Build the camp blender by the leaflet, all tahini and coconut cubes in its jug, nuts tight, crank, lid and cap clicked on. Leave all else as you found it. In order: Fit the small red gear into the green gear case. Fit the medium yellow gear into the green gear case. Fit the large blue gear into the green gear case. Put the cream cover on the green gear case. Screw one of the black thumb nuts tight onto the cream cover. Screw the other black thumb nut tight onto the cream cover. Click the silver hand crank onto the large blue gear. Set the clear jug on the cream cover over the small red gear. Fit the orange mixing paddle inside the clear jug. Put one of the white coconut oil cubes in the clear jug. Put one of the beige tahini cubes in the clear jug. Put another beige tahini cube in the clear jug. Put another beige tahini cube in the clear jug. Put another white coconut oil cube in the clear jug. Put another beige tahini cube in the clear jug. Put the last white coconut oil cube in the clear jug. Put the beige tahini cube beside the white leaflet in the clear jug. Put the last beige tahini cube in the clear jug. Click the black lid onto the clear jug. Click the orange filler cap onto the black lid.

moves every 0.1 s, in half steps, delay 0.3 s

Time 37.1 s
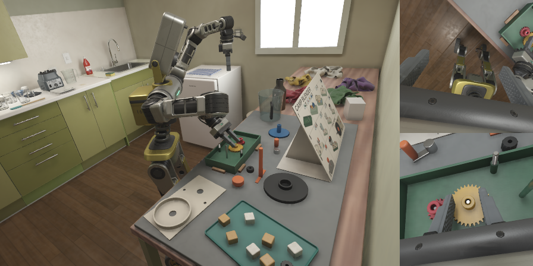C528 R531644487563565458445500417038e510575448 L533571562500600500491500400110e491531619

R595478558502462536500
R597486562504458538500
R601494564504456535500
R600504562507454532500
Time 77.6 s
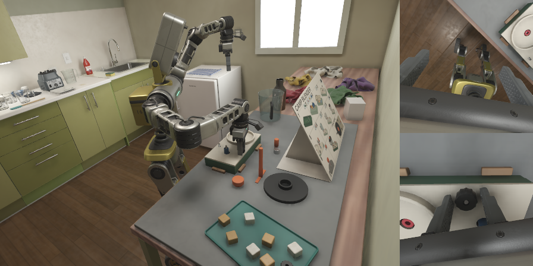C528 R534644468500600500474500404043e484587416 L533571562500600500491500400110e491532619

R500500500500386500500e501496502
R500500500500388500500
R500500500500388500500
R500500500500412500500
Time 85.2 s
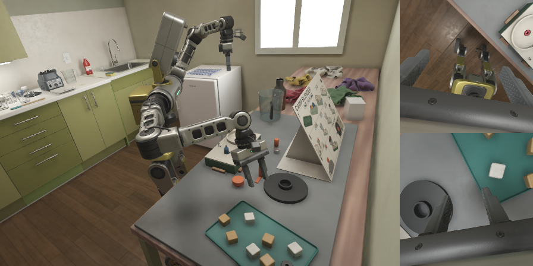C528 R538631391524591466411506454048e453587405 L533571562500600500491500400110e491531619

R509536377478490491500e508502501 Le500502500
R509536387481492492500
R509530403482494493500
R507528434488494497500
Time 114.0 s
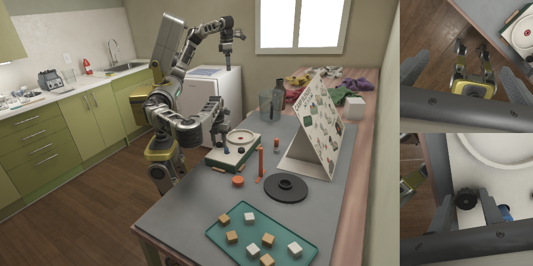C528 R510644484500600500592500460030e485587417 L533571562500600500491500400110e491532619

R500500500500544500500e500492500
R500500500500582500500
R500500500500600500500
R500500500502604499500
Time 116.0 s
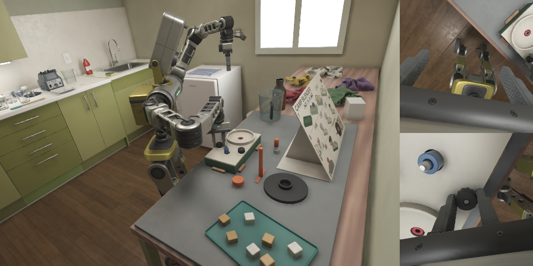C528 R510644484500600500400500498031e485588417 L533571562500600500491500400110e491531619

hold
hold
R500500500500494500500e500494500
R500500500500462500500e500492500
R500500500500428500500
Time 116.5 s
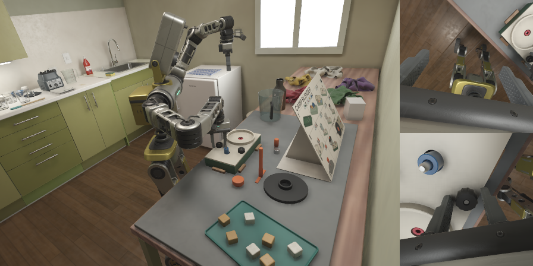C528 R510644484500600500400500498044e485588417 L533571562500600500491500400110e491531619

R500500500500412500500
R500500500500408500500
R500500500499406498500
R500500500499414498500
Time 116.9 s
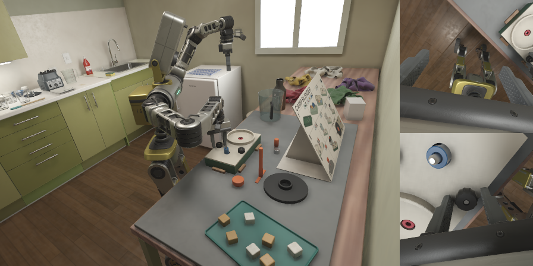C528 R510644484500600500404500471044e485587417 L533571562500600500491500400110e491531619

R500500500500446500500
R500500500500480500460
R500500500500496500460
R500500500500500500460
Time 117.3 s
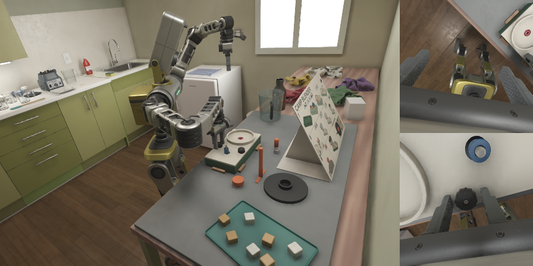C528 R510644484500600500448500415044e485588417 L533571562500600500491500400110e491531619

R500500500500500500490
R500500500500508500490e500492500 Le500502500
R500500500500546500490e500492500
R500500500500580500500
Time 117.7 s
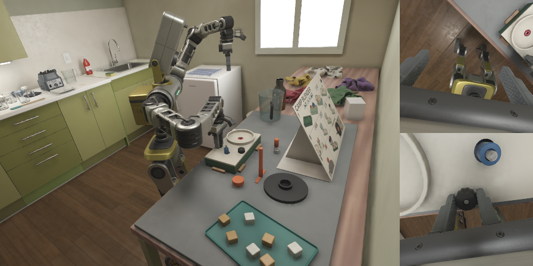C528 R510644484500600500451500413031e485588417 L533571562500600500491500400110e491531619

R500500500501562502500
R502500499500524500500
R500500500500506500490
R500500500500500500490
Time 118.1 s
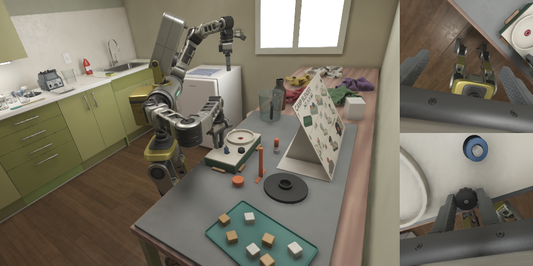C528 R509644485500600500428500431032e485587417 L533571562500600500491500400110e491532619

R500500500500500500490
hold
hold
R500500500500544500500
R500500500500582500500
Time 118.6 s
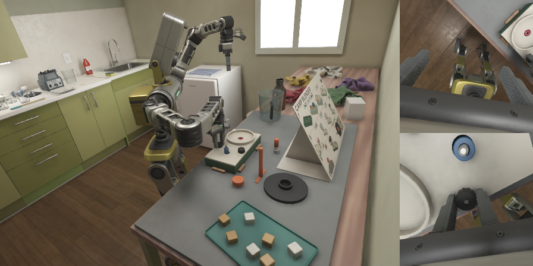C528 R510644484500600500421500439030e485587417 L533571562500600500491500400110e491532619

R500500500500564500500
R500500500500528500490
R500500500500508500490
R500500500500504500490
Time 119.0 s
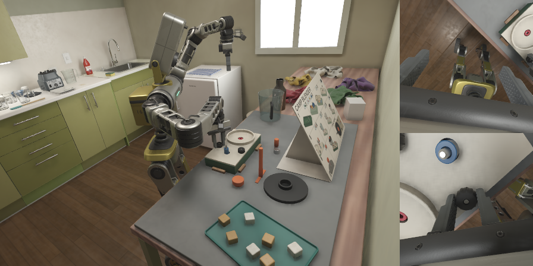C528 R510644485500600500405500469032e485587417 L533571562500600500491500400110e491532619

hold
hold
R500500500500504500518
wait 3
R500494500
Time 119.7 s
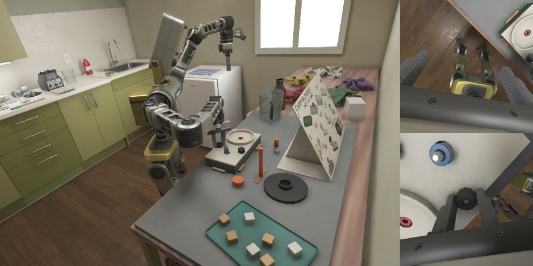C528 R510644485500600500404500474043e485587417 L533571562500600500491500400110e491532619

R500480500
R507460500500502500500
R519440498500504500500e502468503
R540428497500508500500e509464508
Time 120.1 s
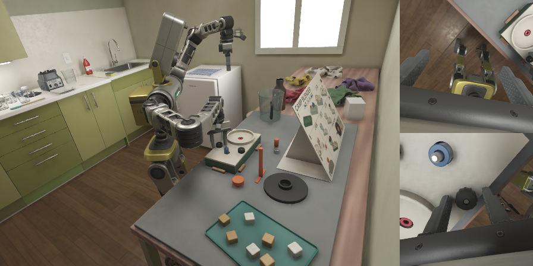C528 R510644485500600500403500475049e485587417 L533571562500600500491500400110e491532619

R564424494500514500500e517466515
R585426493500520500487e527468525
R598430493500522500500e534466535
R604436494500524500500e539470541
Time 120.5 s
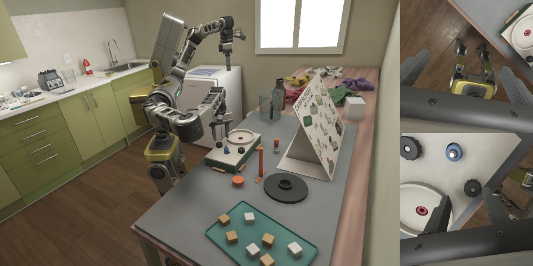C528 R514632484500600500402500478049e486581418 L533571562500600500491500400110e491532619

R607440492500524500500
R610446489499524498500
R613452489499526498500
R613460489499526498500
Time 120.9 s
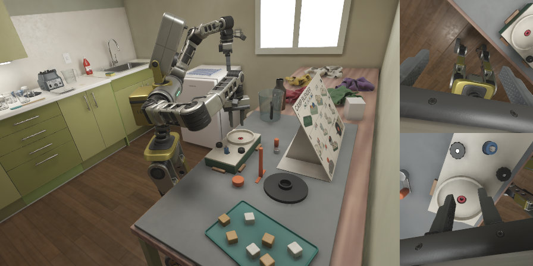C528 R534617483500600500400500494036e493574425 L533571562500600500491500400110e491532619

R610470492499524498500
R600488492499522498500
R580518492499518498500
R555550493499512498500
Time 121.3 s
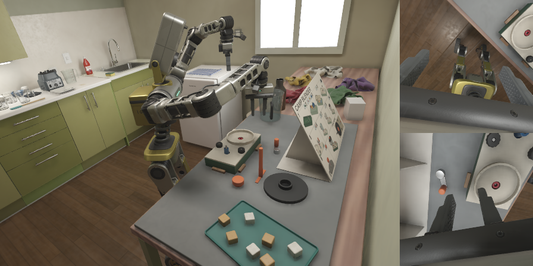C528 R558606480499600500401499513036e503569438 L533571562500600500491500400110e491532619

R529582495
R510600497499502498500
R502606499
R500604500
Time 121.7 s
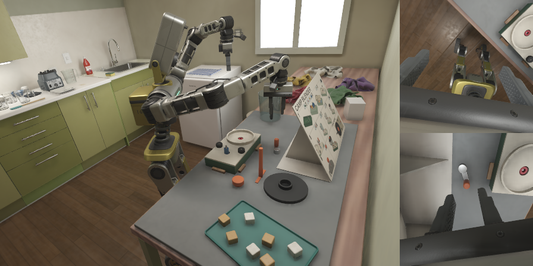C528 R576610479499600500403499526036e511572452 L533571562500600500491500400110e491532619

R500600500
R500588500
R500564500
R500538500
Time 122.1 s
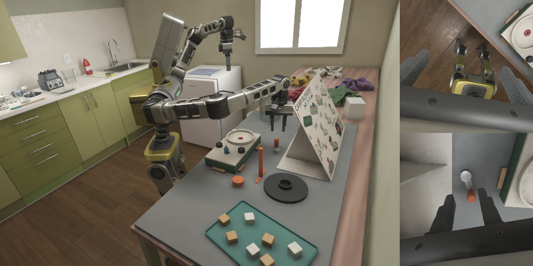C528 R576633479499600500404499527036e511583449 L533571562500600500491500400110e491532619

R500516500
hold
hold
R500512497500498500500
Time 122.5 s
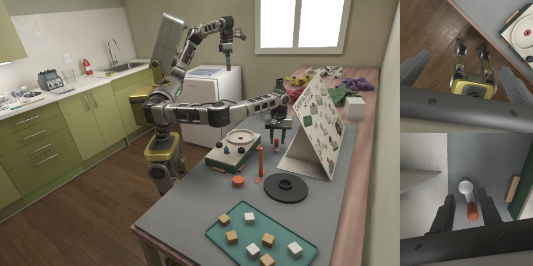C528 R576645479499600500404499527036e511588448 L533571562500600500491500400110e491532619

R500526497500494500500
R500540497
R500546500500496500500
R498542501
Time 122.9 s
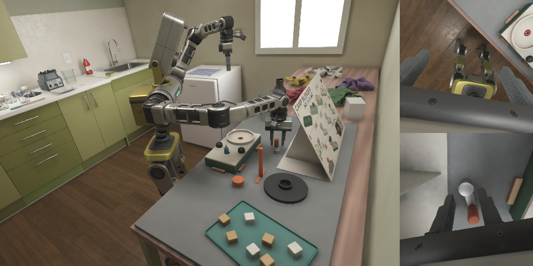C528 R576647479500600500403500525036e511588448 L533571562500600500491500400110e491532619

R501530502
R501514502
R500504500
hold
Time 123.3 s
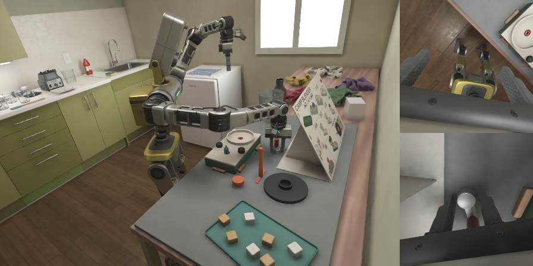C528 R576656479499600500403499523036e511593449 L533571562500600500491500400110e491532619

hold
R500500500500500500464
hold
hold
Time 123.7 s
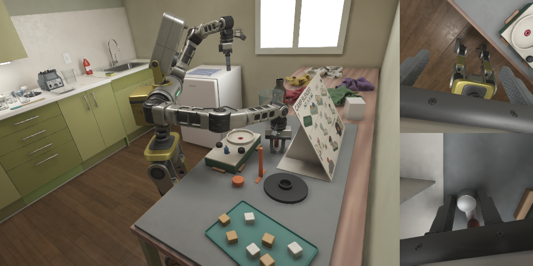C528 R576657479499600500403499523036e511594449 L533571562500600500491500400110e491532619

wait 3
R500484500
R500462500
R500432500
R500410500
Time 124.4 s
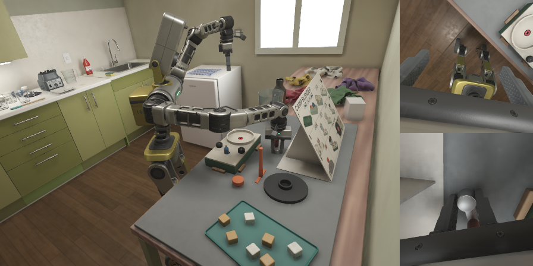C528 R576657479499600500403499523027e511594449 L533571562500600500491500400110e491532619

R500396500
R500392500
R498390501
R498390501500500500500
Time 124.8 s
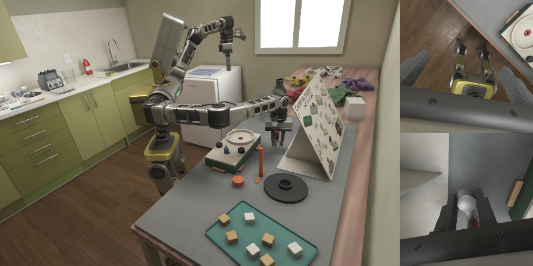C528 R576644479500600500403500523027e511587448 L533571562500600500491500400110e491532619

R498392501500498500500
R494400499500492500500
R479422496500472500500
R461446495500448500500
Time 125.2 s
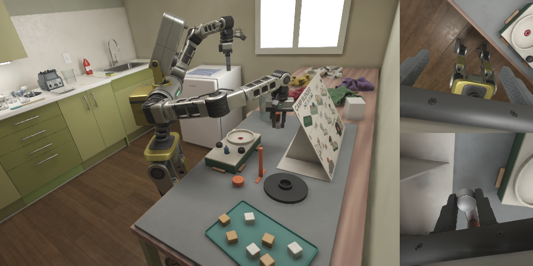C528 R576617479500600500403500523027e511573452 L533571562500600500491500400110e491532619

R440476490500422500500
R426500489500404500500e457490424
R420516488500396500500e452494424
R417522487501392502500
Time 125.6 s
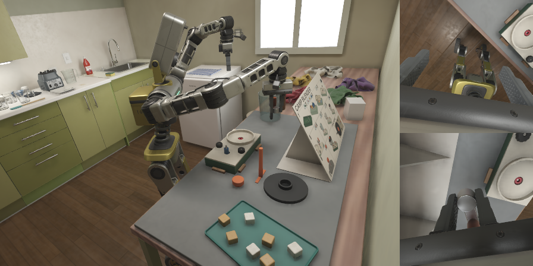C528 R572603478500600500400500502027e509568450 L533571562500600500491500400110e491532619

R417526487501392502500
R417530487501392502500
R417534487500392503500
R417538487498392501500
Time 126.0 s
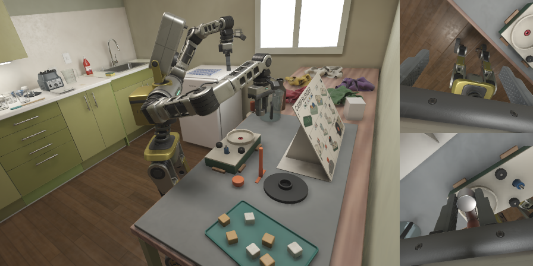C528 R555604476501600500426500433027e499568434 L533571562500600500491500400110e491532619

R417544487500392500500
R419546489501392502500e449530456
R422548489501396502500e448526462
R427548490500406503500e452526466
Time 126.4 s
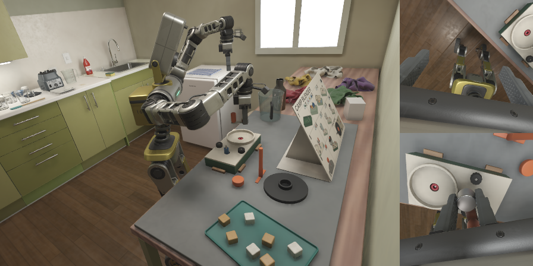C528 R537611473501600499498499400027e489574422 L533571562500600500491500400110e491532619

R446538491500428503500e462516476
R465524494500452500500e475512487
R483512498500476500500e487508493
hold
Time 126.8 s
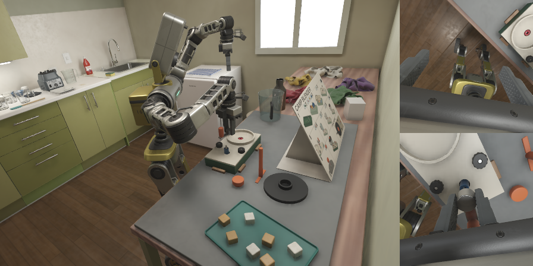C528 R518623470500600500573500431027e476581412 L533571562500600500491500400110e491531619

hold
R501498502500500500500
hold
R500500500
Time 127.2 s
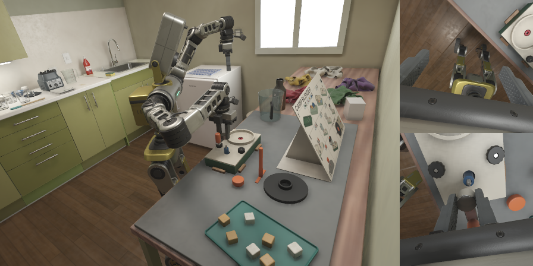C528 R515625470500600500583500444027e475582411 L533571562500600500491500400110e491532619

R502500499
R504502499500502500500
R508512501
R508528501500502500500
R506540501500502500500
R503550500
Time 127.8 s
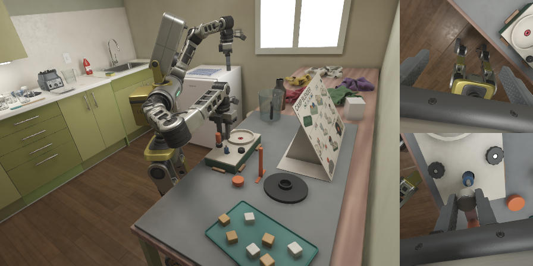C528 R516625470500600500582500443027e475582411 L533571562500600500491500400110e491532619

R500548500
R500534500
R500520500
hold
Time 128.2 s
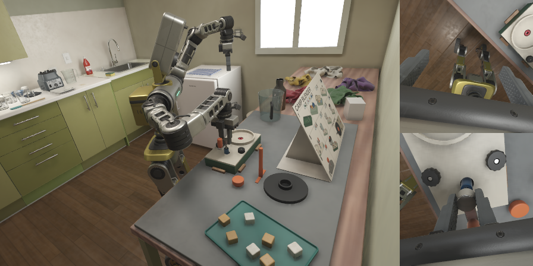C528 R517633470500600500582500442027e476585411 L533571562500600500491500400110e491532619

hold
hold
R500506500500500500518
hold
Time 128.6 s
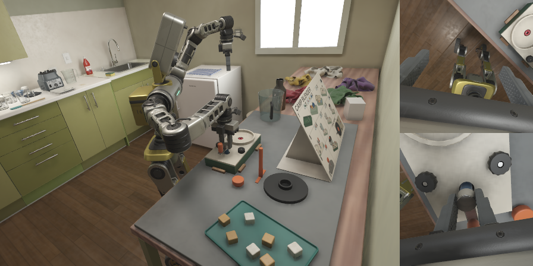C528 R517638470500600500582500442027e475587411 L533571562500600500491500400110e491532619

hold
hold
R498492501
R500480500
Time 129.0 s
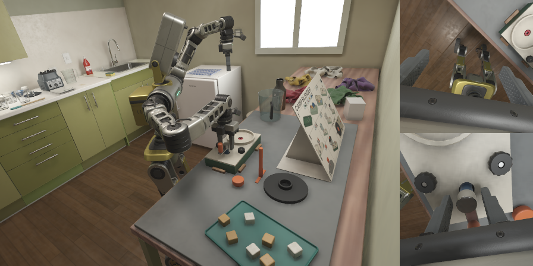C528 R517638470500600500582500442045e475587411 L533571562500600500491500400110e491532619

R500472500
R500470500
R500476500
R498486497
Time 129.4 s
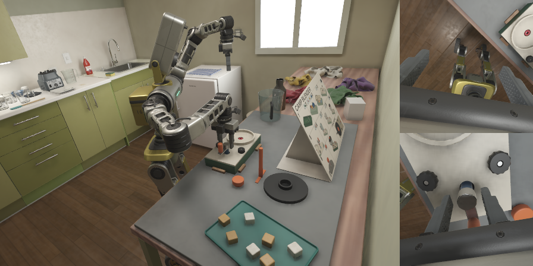C528 R517636470500600500582500442045e475587411 L533571562500600500491500400110e491532619

hold
hold
R500500500501500502460
R500502500501500502460
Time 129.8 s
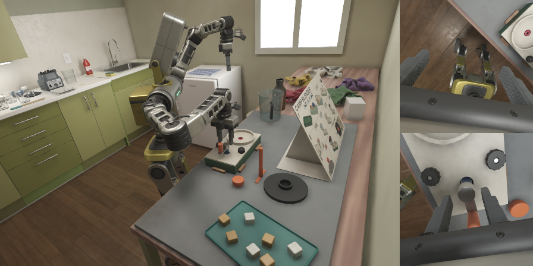C528 R517632470501600500582500442045e475585411 L533571562500600500491500400110e491532619

R500502500500500500469
R500502500
R500502500
R500510500
